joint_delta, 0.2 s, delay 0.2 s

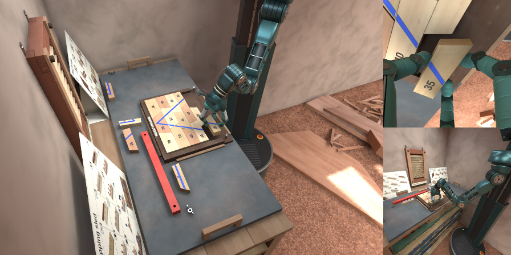R joints 35 30 108 -24 -102 -156, 430 -303 91, 1 -1 -100, -31 95 -1, 42, tips 0 -33 153, 24 14 152, -24 14 151. Torso joints 665. Base. Camera 1208 -465 872, -69 6 -72, 8 100 1

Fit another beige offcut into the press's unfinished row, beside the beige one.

R497476491500536516485t500513496i496491498m502492499 B500500500
